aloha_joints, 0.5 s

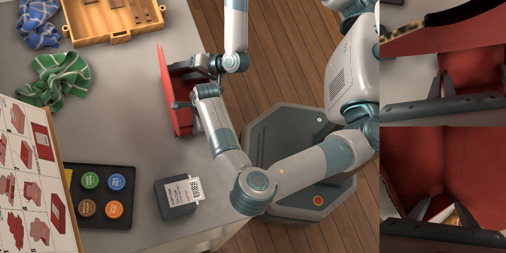R joints 106 9 -118 115 -127 81 -159, 643 -8 54, 69 -10 -72, 72 11 68, 77. L joints 108 38 -113 113 -82 73 -89, 554 185 43, 1 0 -100, 34 -94 0, 9. Torso joints 583. Base. Camera 673 848 1616, -6 -39 -92, -99 -11 11
[1.879, 0.665, -1.977, 1.973, -1.433, 1.281, -1.554, 0.07, 1.853, 0.158, -2.058, 2.007, -2.216, 1.422, -2.768, 0.60, 0.583, 0.000, 0.000, 0.000]

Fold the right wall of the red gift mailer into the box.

[1.877, 0.669, -1.978, 1.965, -1.425, 1.288, -1.575, 0.00, 1.829, 0.152, -2.072, 1.972, -2.196, 1.402, -2.793, 0.58, 0.582, 0.000, 0.000, 0.000]
